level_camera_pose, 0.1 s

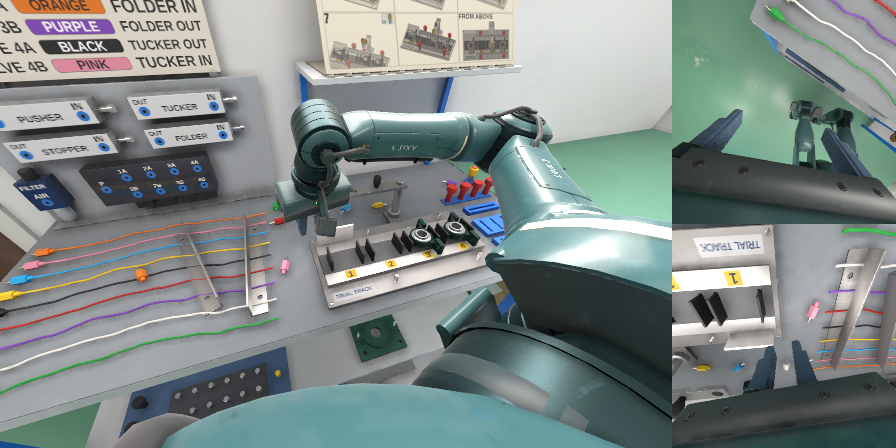R -49 305 343, -14 95 28, -89 0 -45, 23. L -431 224 -40, 0 100 0, 81 0 58, 110. Base. Head -35 41. Camera 412, 0 66 75, 100 0 0
R488576336486595528411500455023 L392556240500600500581500558110 B500500500 E500500

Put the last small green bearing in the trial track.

R487579349492596526405500470022
